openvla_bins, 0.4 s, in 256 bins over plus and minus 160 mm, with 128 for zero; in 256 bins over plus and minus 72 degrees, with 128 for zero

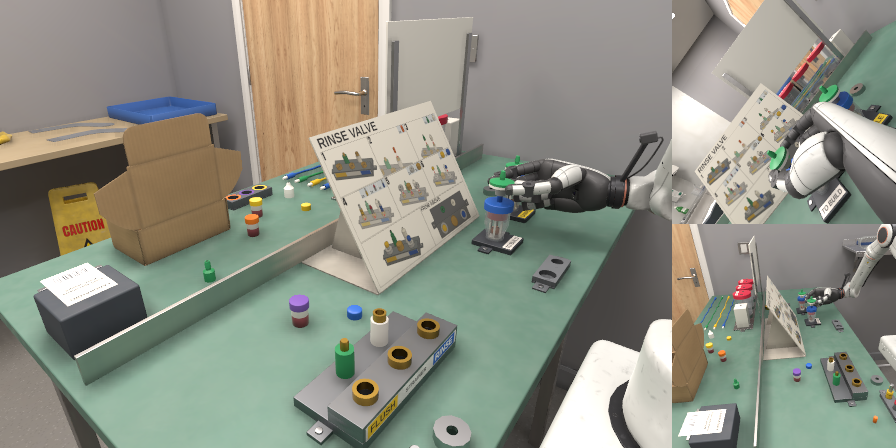R 345 -81 903, -98 17 -14, -20 -37 91, 25, tips 21 34 177, 22 97 178, 9 64 89, -14 61 79, -31 60 72. Base. Camera 452, -3 -91 -42

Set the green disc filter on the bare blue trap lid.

128 134 131 128 128 128 19 128 128 128 128 128 128 128 128 128 128 128 128 128 128 128 128 128 128
